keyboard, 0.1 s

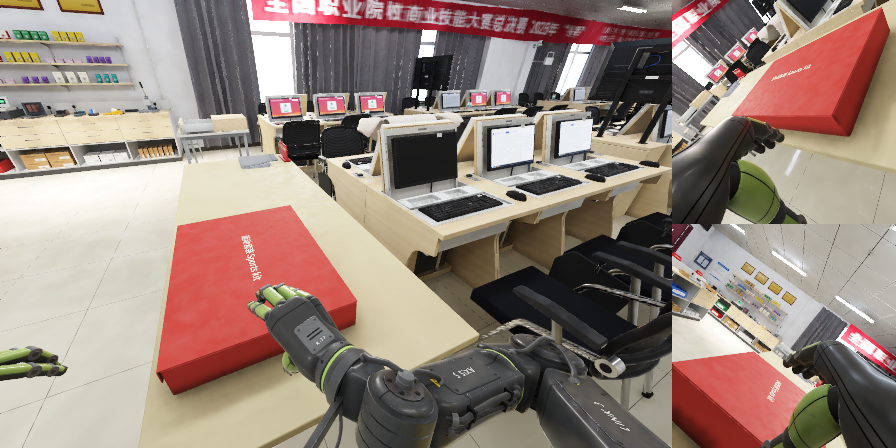R -98 349 263, -47 73 50, -49 -69 53, 95, tips 15 -8 124, 21 102 125, 4 102 125, -13 102 122, -28 102 104. L -437 396 177, 6 97 25, -27 26 -93, 96, tips 15 11 123, 21 -104 125, 4 -104 125, -12 -105 122, -28 -103 103. Base. Head -9 30. Camera 549, 0 50 87, 100 0 0

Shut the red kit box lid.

esc
